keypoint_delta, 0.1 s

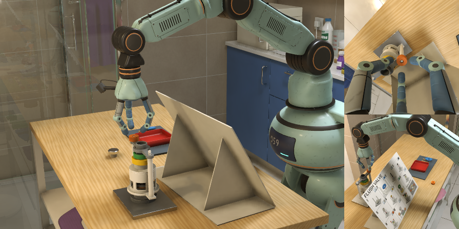R -123 487 1415, 1 100 0, 69 -1 73, 41, tips 0 -29 147, 25 14 147, -24 14 146. Base. Camera 695, -1 30 95, 100 2 0

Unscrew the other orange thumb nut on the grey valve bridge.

R500500500497501496503501503t500499500i500500500m499501500 B500500500
